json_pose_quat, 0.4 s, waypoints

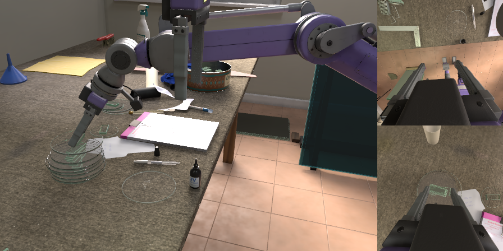R 767 32 104, 51 13 -85, 25 -97 0, 55. L 453 153 313, 0 0 -100, 0 -100 0, 80. Camera 315 645 481, 24 -87 -43, -96 -28 3
{"right": {"position": [0.767, 0.032, 0.104], "rotation": [0.033, -0.954, -0.120, -0.274], "gripper": 0.055}, "left": {"position": [0.453, 0.153, 0.313], "rotation": [0.000, -1.000, 0.000, 0.000], "gripper": 0.080}}

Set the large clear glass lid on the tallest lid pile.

{"right": {"position": [0.768, 0.034, 0.104], "rotation": [0.034, -0.954, -0.122, -0.273], "gripper": 0.045}, "left": {"position": [0.453, 0.152, 0.313]}}
